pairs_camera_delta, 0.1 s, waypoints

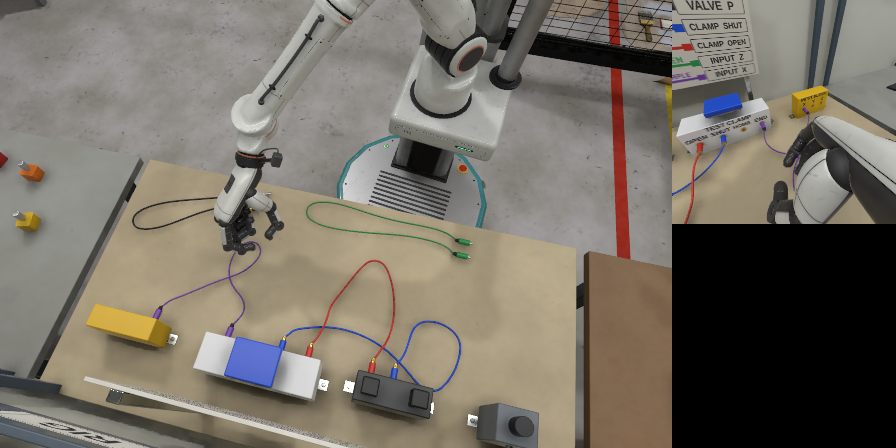R -174 47 1025, 38 73 57, -83 54 -13, 13, tips 25 42 155, 24 91 157, 9 61 105, -14 57 94, -30 56 85. Base. Camera 1875, -1 -43 -90

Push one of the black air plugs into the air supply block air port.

position x=-38 y=-46 z=+28 rotation rx=-2.8 ry=-4.5 rz=-11.4 grip=+1 index index_x=+0 index_y=+0 index_z=+0 middle middle_x=+0 middle_y=+0 middle_z=+0 ring ring_x=+0 ring_y=+0 ring_z=+0 little little_x=+0 little_y=+0 little_z=+0 | base forward=+0 left=+0 turn_left=+0.0
